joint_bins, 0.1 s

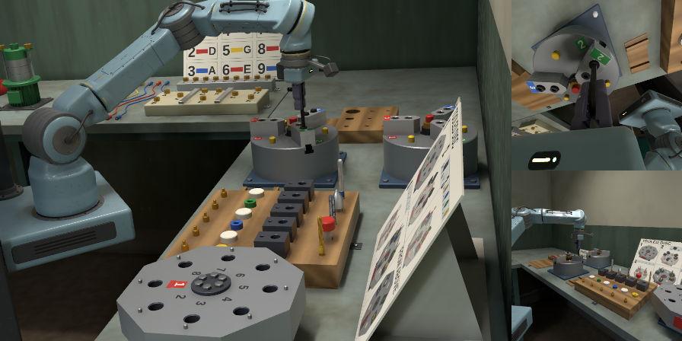R joints -16 62 -88 84 26 112 128, 570 -224 185, 0 1 -100, -79 -61 0, 7. Torso joints 457. Base. Camera -163 -1643 622, 37 86 -35, 90 -42 -9

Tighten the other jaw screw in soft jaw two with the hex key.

128 135 119 128 129 140 157 0 128 128 128 128
